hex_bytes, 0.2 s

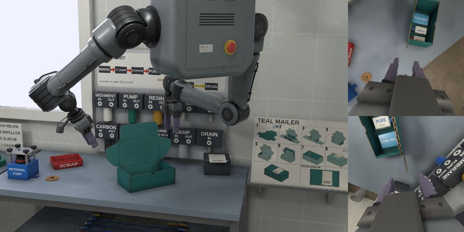R -5 518 1965, 0 100 0, -51 0 86, 65. L -332 530 1773, 40 88 24, 51 0 -86, 40. Base. Camera 731, 0 23 97, 100 -1 0

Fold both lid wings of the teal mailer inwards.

82980484D7F27F47FD4DB85680486380080080093A800800800
